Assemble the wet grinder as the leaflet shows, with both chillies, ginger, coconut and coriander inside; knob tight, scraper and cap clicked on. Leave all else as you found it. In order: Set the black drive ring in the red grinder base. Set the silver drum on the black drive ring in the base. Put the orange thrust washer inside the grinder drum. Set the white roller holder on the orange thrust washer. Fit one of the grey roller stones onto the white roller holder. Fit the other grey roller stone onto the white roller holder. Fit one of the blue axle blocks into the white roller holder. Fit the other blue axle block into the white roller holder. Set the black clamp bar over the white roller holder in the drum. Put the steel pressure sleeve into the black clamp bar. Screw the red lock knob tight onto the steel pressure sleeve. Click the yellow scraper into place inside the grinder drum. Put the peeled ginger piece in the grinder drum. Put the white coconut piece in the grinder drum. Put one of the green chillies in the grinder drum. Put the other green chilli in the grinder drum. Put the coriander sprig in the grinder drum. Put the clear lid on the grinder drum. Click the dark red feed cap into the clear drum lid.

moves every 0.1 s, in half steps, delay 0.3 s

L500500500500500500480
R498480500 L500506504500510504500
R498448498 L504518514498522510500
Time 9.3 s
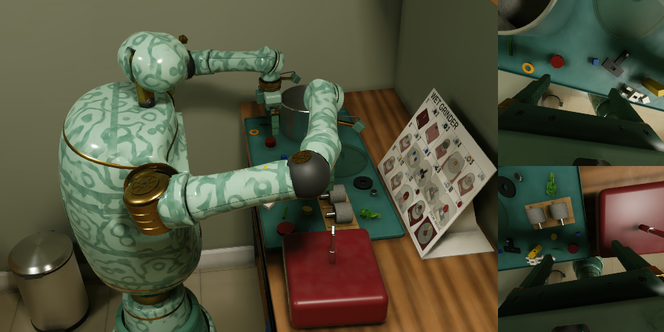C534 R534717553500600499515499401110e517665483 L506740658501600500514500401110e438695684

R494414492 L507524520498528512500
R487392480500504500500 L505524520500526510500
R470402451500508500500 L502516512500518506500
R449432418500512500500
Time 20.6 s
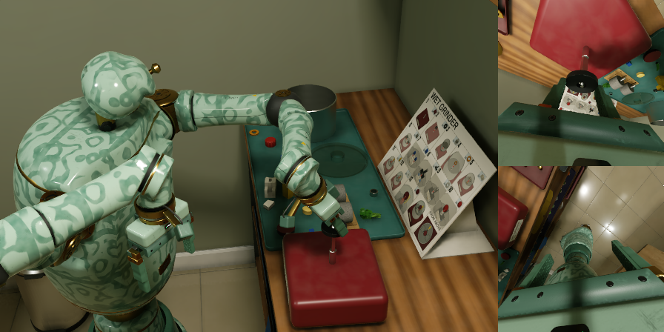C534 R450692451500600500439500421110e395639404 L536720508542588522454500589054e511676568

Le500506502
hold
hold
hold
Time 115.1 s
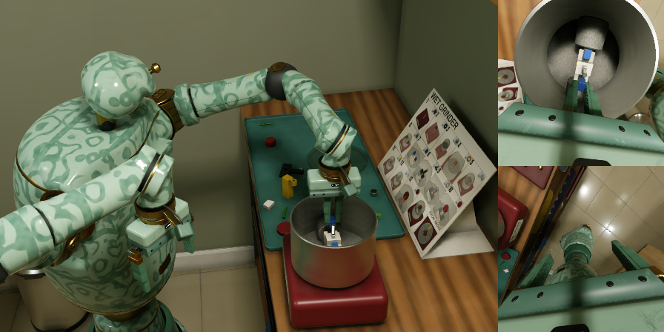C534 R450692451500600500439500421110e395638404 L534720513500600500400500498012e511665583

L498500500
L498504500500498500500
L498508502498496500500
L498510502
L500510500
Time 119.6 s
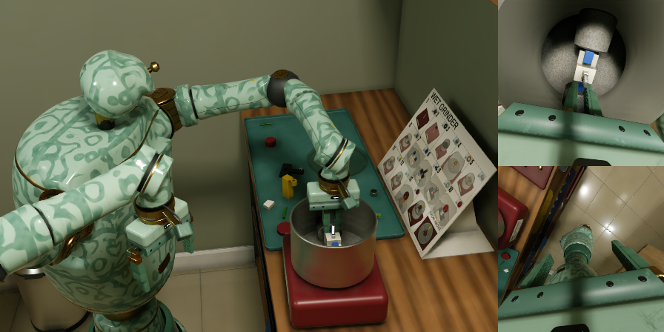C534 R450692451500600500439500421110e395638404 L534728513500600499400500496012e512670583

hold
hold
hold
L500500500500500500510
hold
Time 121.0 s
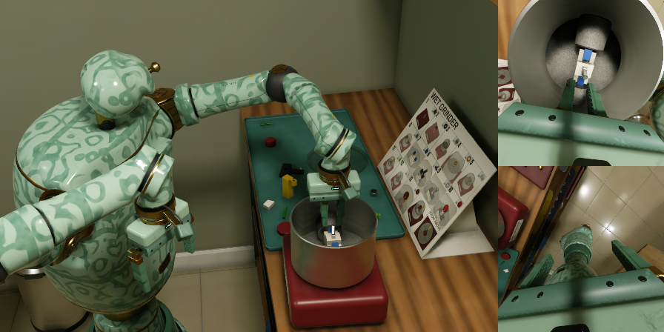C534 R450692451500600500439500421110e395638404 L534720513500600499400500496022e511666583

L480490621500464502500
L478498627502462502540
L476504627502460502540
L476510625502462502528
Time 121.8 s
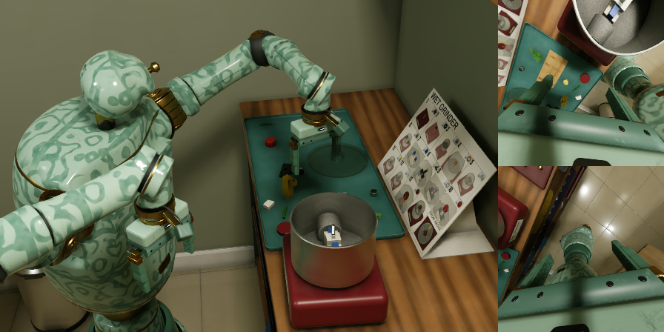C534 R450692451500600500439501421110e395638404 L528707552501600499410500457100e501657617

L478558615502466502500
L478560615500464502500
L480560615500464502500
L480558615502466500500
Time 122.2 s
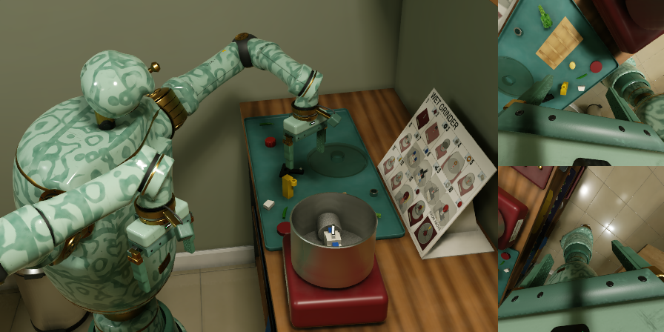C534 R450692451500600500439500421110e395638404 L525718576501600499424500435100e489666637

L478558613502466500500
L478558613502466500500
L478556613502466502500e415544529
L480556613502466502500e421546521
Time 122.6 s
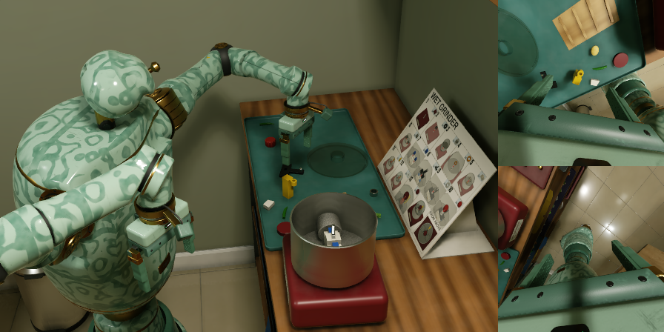C534 R450692451500600500439500421110e395638404 L521730601500600499442499418100e472679652

L482558605502468500500
L483558591502472500500
L488552558502482500500
L495542528502490500500
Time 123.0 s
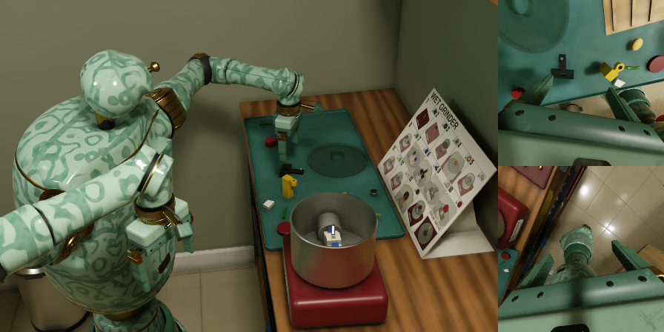C534 R450692451500600500439500421110e395638404 L517742624500600499464499407100e454688658

L498524510
hold
hold
L498500500
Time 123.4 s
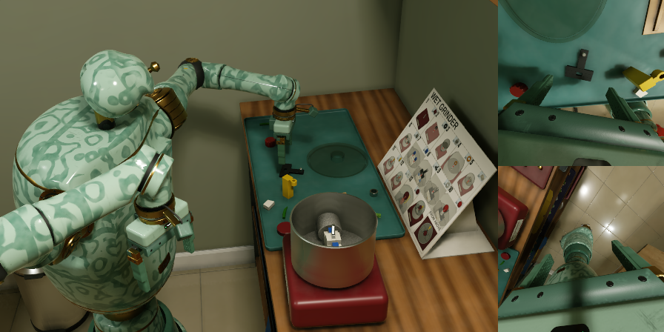C534 R450692451500600500439500421110e395638404 L515752635500600500475499403100e447692659

L500496496500502500500
L503478478500506500500
L506454454500512500500e524490497
L511438426500520500500e542482495
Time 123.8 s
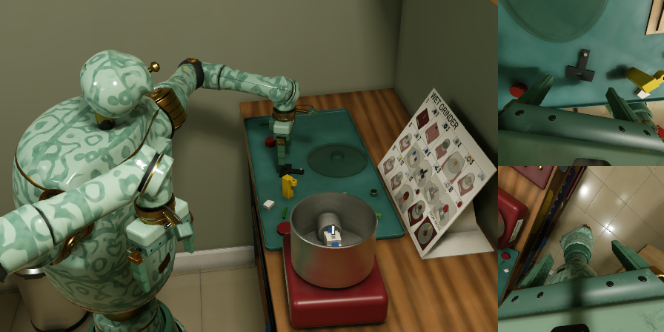C534 R450692451500600500439500421110e395638404 L515753635500600500475500403100e446692659

L517432403500528500500e562468490
L518432389500532500500e577458481
L518436383500532500500e587452473
L518438381500532500500
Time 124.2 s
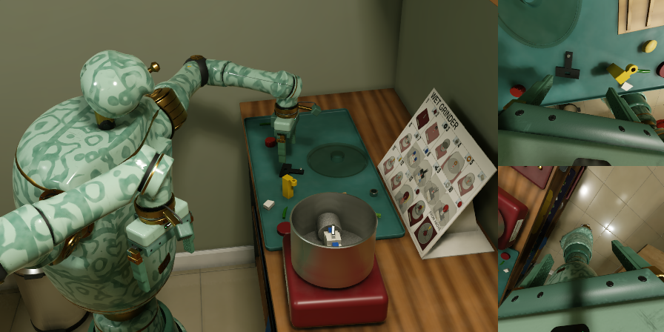C534 R450692451500600500439500421110e395638404 L517743623500600500465500406100e451690659

L518438381498532500500
L518438381498532502500
L518438381498532500500
L520438381498532500500
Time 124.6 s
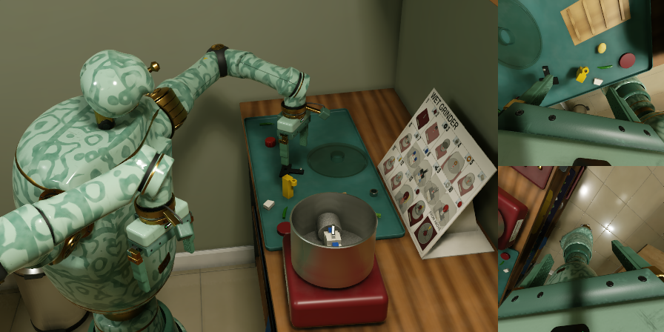C534 R450692451500600500439500421110e395637404 L520729598501600501444501417100e469680653

L520438381498532500500
L520438381498534500500
L520442379498534500500
L520458375500534498500e552452392
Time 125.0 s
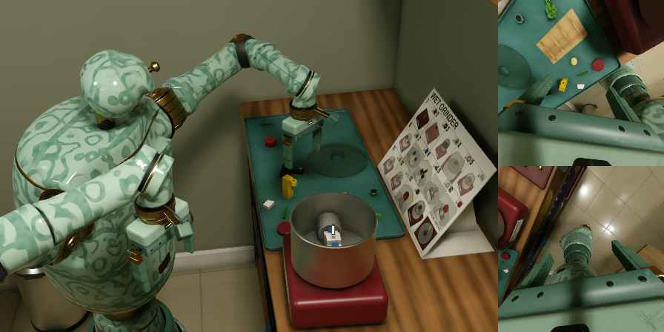C534 R450692451500600500439500421110e395637404 L524717573500600500426500433100e487667639

L522476371500534498460
L521490369498536500460
L523496367498536500460
L523500367498536498463
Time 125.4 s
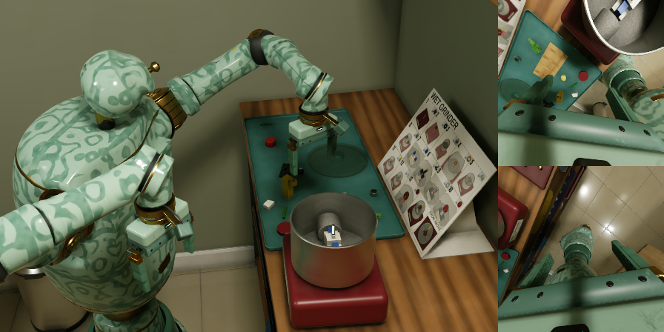C534 R450692451500600500439500421110e395638404 L528707548500600501412501453100e500656618

L521500367496536498500
L522504373496536498500
L520512387498532498500
L514542429498518496500
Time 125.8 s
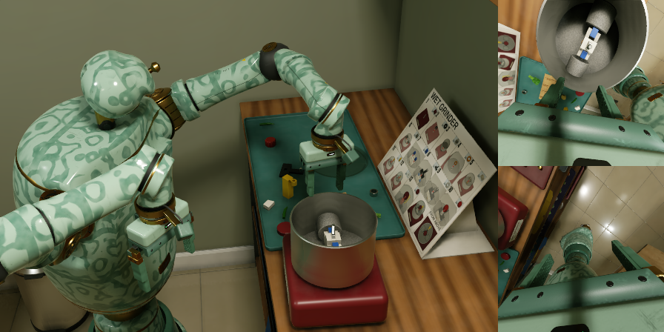C534 R450692451500600500439500421110e395638404 L532706520499600501403499478060e508655591

L505570474498506496500
L502572500
L502554504
L502530502
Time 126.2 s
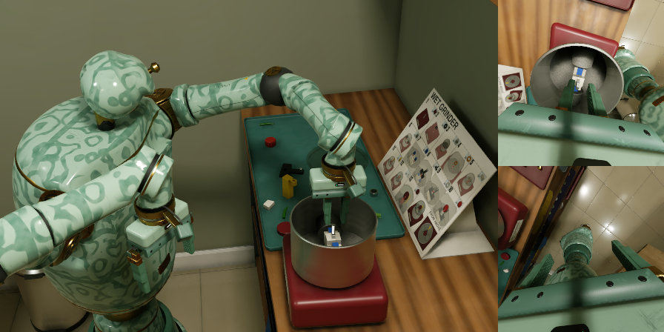C534 R450692451500600500439500421110e395638404 L534712500499600501400499496024e509660568

hold
hold
hold
hold
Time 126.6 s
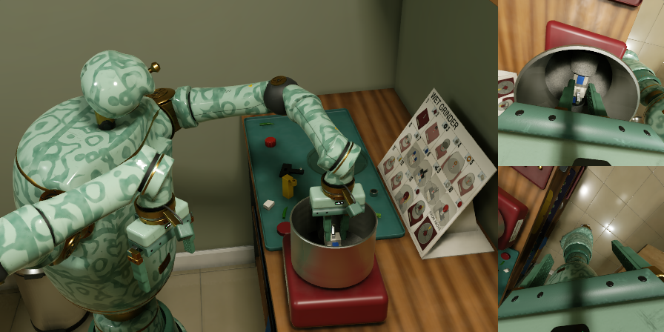C534 R450692451500600500439500421110e395638404 L535722500500600500400500496024e510667569

hold
L500502500
L500506500
L498510500500502500500
L498510500
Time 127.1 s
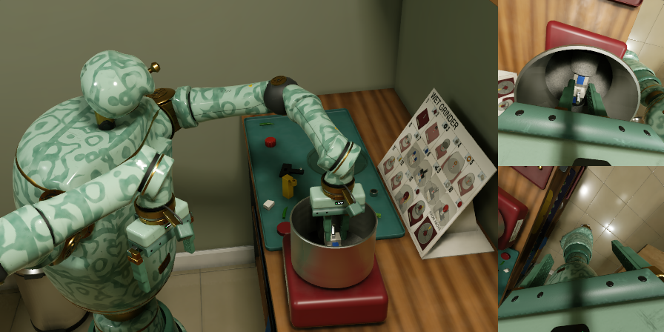C534 R450692451500600500439500421110e395638404 L535722500500600500400500496024e510667569

L500510500
L500510502
L500508502
L500508500
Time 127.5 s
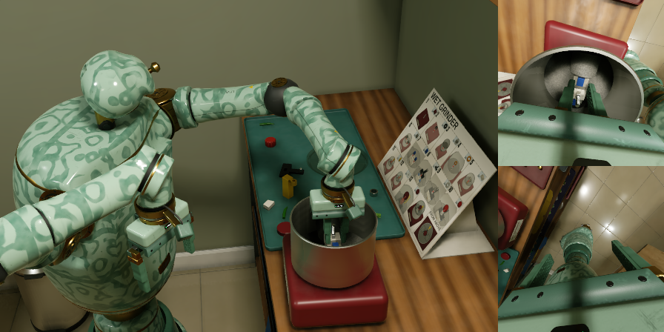C534 R450692451500600500439500421110e395638404 L535724500500600500400500497024e511668569

L498508500
L498510500
L500510502
L500508500
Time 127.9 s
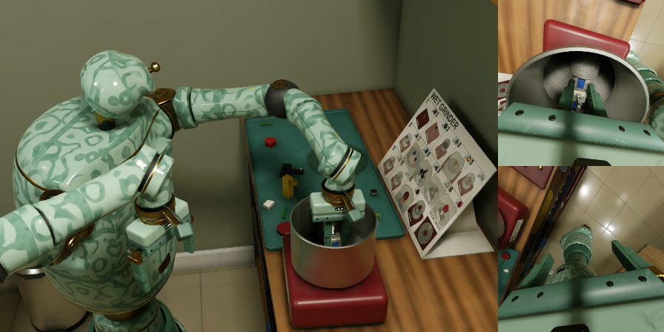C534 R450692451500600500439500421110e395638404 L535726500500600500400500497024e511669569

L498504500
hold
hold
hold
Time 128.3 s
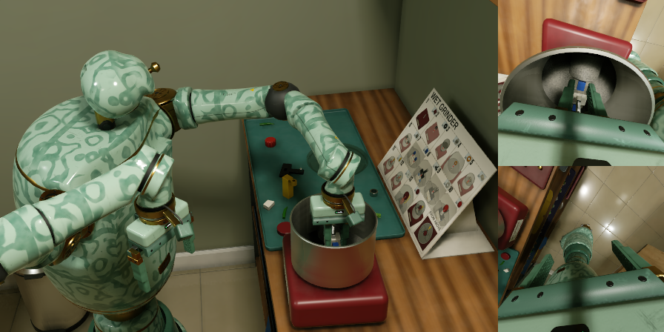C534 R450692451500600500439500421110e395638404 L535728500500600500400500497024e511671569

L500500500500500500483
hold
hold
hold
L498498502
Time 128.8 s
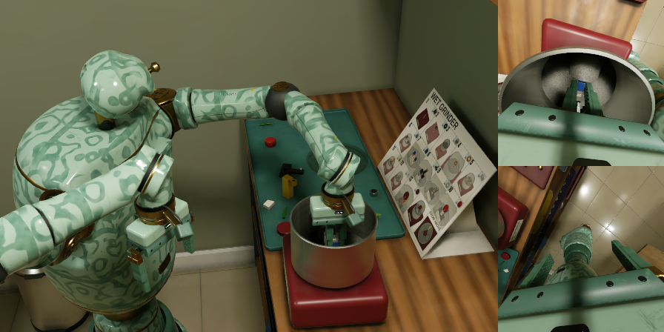C534 R450692451500600500439500421110e395638404 L535728500500600500400500497012e511671569

L498498504
hold
L498500504
hold
hold
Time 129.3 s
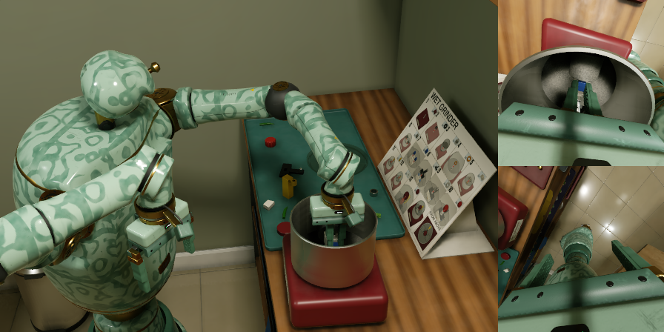C534 R450692451500600500439500421110e395638404 L535728501500600500400500497012e511671570

hold
hold
L500498502500500500510
hold
hold
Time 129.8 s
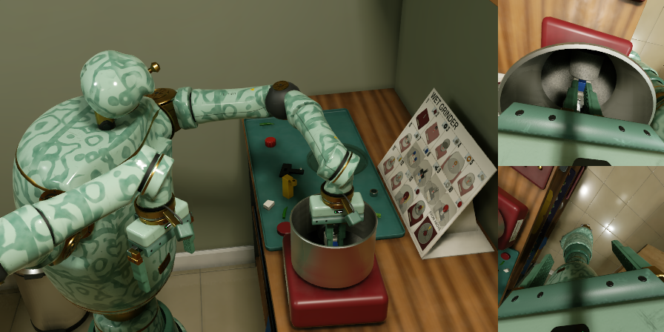C534 R450692451500600500439500421110e395638404 L535728501500600500400500497012e511671570

hold
L498482500
L498450500
L498416502
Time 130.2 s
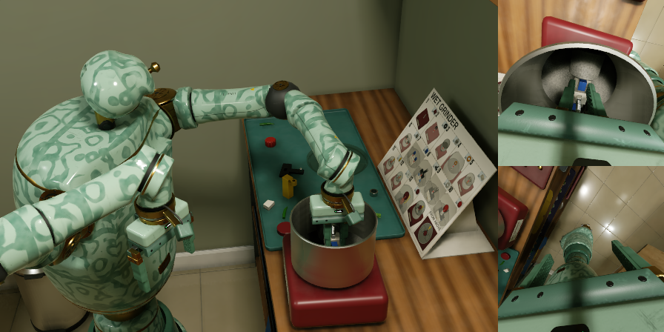C534 R450692451500600500439500421110e395638404 L535728501500600500400500497022e511671570

L498388506
L493402536500490500500
L485450587500476500500
L480488627500466502500
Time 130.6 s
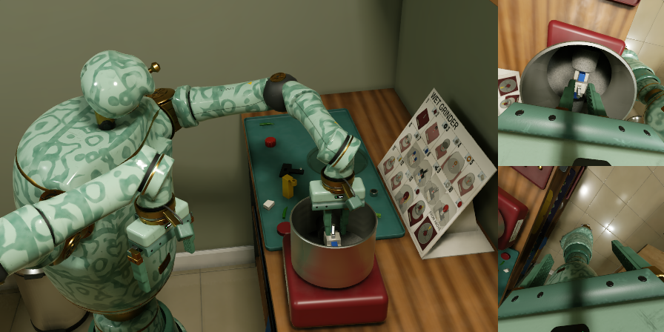C534 R450692451500600500439500421110e395638404 L535716502500600500400500497022e510665570

L479500641500462502500
L477502639502462502540
L475502635502462502540
L475508633502462504540
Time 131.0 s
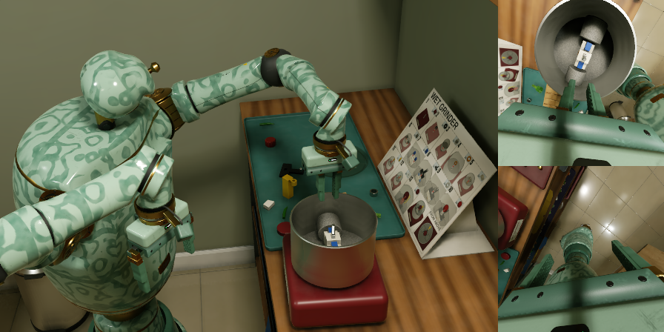C534 R450692451500600500439500421110e395638404 L532706520501600499402501479022e509656586

L477520633502462504540
L477536631502464502536
L478552625500466502500
L478562623500466502500
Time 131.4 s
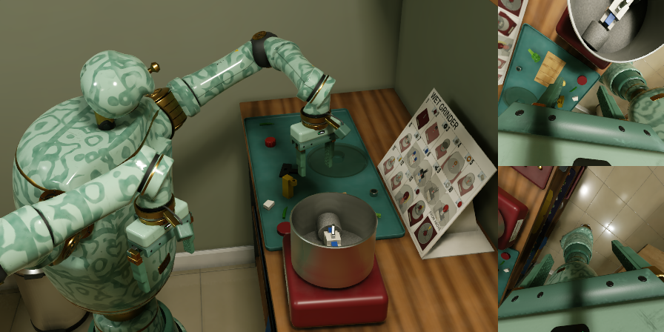C534 R450692451500600500439501421110e395638404 L528707549501600499412500453079e502656614

L478564621502466502500
L478564623502466502500
L478564621502466502500
L478564621502466502500
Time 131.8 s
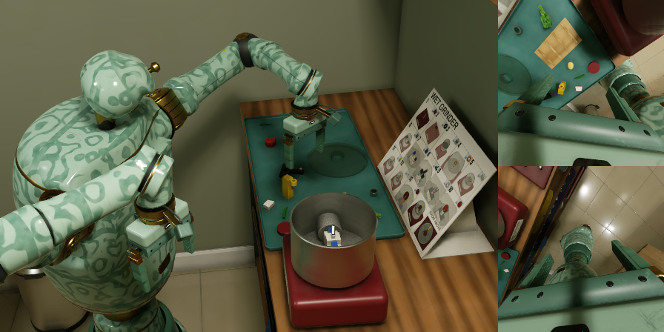C534 R450692451500600500439501421110e395638404 L524717575501600499426500433101e490666636

L478564621502466500500
L478564621502466500500
L478564621502466500500e409550529
L480564619502468500500e417546521
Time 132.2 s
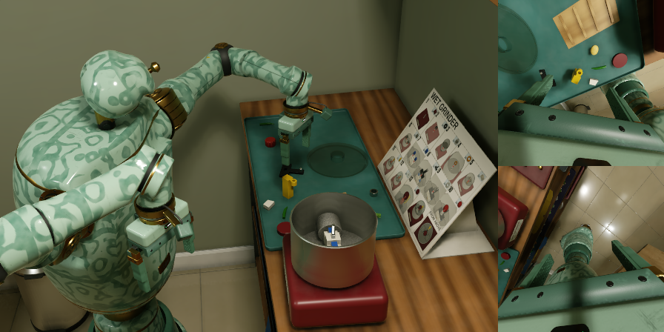C534 R450692451500600500439500421110e395638404 L520730600500600499445499417101e472678652

L482564611502470500500e430540512
L485560587502476500500e450530506
L490552552502484500500
L495536522
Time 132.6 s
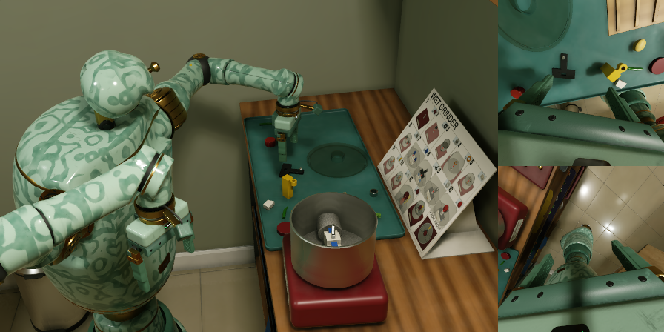C534 R450692451500600500439500421110e395638404 L517743625500600499466499406101e453689659

L496518508
hold
hold
hold
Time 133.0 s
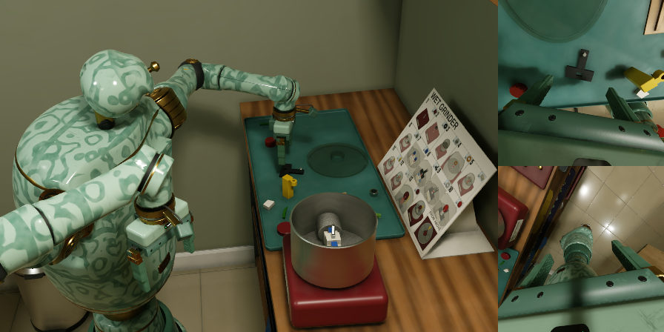C534 R450692451500600500439500421110e395638404 L515753635500600500475500403101e446693659

L500526502500500500487
L498550506500500500486
L498560506e512490500
L498558504e514476502
L498544502e516482499
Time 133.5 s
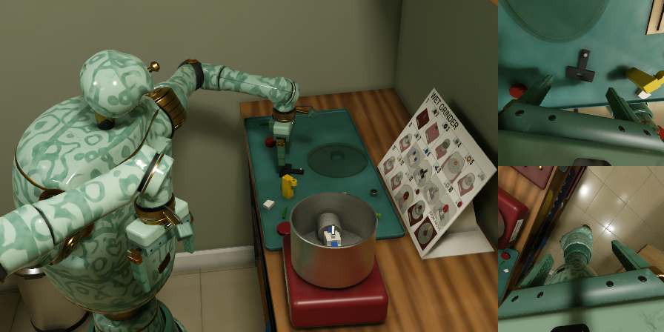C534 R450692451500600500439500421110e395638404 L515755635500600500475500403095e446693659

L500530502e512486500
L500514500e506492500
Le500500500
hold
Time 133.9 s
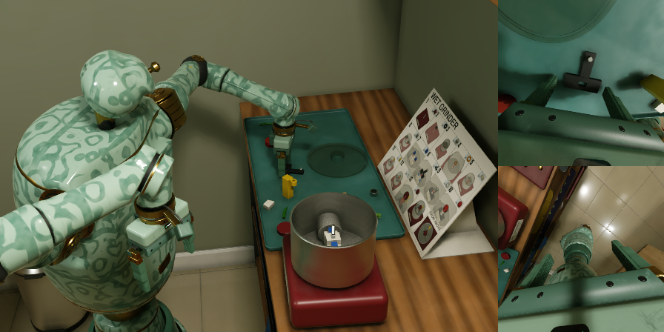C534 R450692451500600500439500421110e395638404 L515767636500600500475500403087e449690659

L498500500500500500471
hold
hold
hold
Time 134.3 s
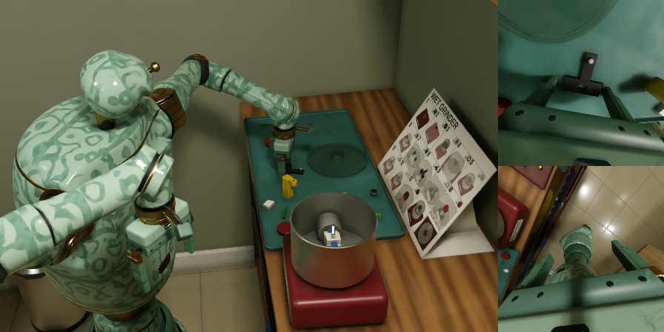C534 R450692451500600500439500421110e395638404 L515769636500600500475500403087e450689659

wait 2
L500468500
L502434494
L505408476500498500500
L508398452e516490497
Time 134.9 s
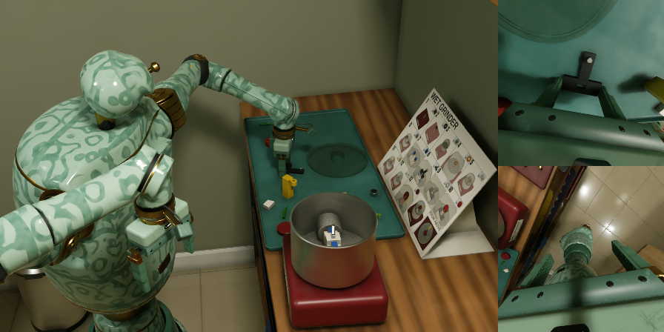C534 R450692451500600500439500421110e395638404 L515769636500600500475500403067e450689659

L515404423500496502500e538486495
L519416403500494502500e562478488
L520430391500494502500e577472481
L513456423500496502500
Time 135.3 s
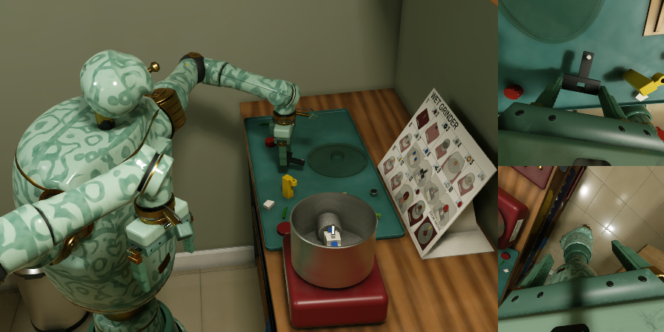C534 R450692451500600500439500421110e395638404 L516752631501600500476500403068e449688660

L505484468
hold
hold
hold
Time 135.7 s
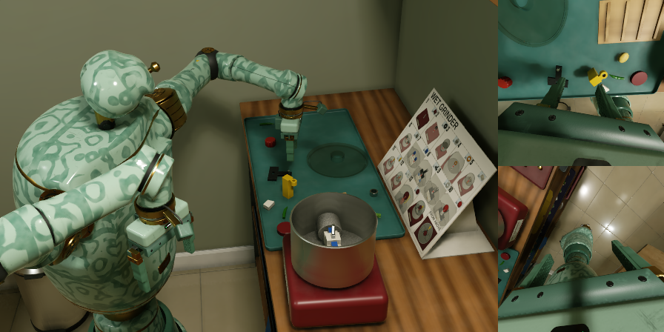C534 R450692451500600500439500421110e395638404 L519738612500600501480501402058e461683656

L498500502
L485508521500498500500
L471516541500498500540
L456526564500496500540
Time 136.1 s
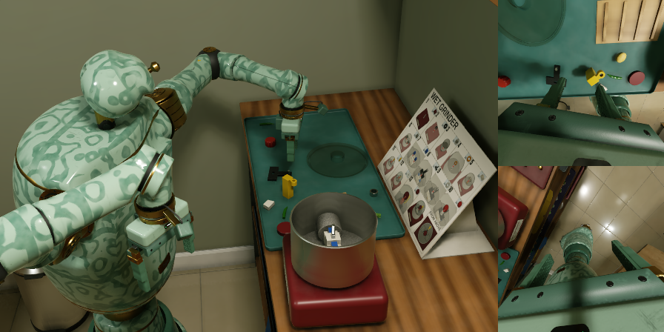C534 R450692451500600500439500421110e395638404 L519737611500600500480500402058e462683656

L447534576500494500540
L448544572500494500512e414530511
L458550557e432530504
L475546533500498500500
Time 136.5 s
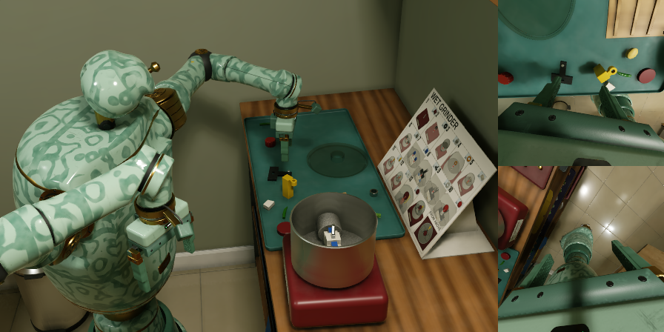C534 R450692451500600500439500421110e395638404 L514741619500600500482500402088e453686659

L490536514
L498520504
hold
hold
